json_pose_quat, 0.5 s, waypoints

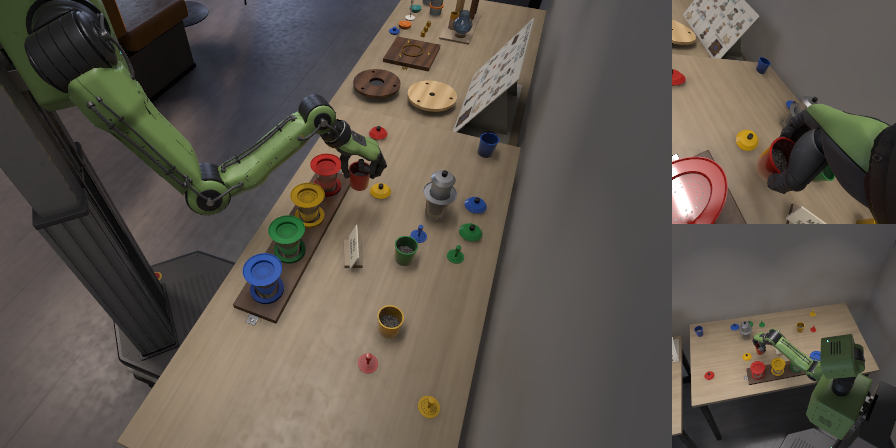R 570 -253 137, 1 0 -100, 95 -32 1, 46, tips 15 11 124, 24 72 125, 6 73 125, -10 41 59. Base. Camera 188 -955 900, 26 58 -77, 91 -41 0
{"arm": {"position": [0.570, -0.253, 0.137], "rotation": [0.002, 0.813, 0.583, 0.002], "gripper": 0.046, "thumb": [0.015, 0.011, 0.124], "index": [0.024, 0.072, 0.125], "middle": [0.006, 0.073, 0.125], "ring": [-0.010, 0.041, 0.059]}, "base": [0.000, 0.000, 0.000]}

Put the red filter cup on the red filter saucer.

{"arm": {"position": [0.528, -0.168, 0.162], "rotation": [0.002, 0.723, 0.690, 0.001], "gripper": 0.031, "thumb": [0.016, 0.018, 0.124], "index": [0.023, 0.068, 0.125], "middle": [0.006, 0.070, 0.124]}}
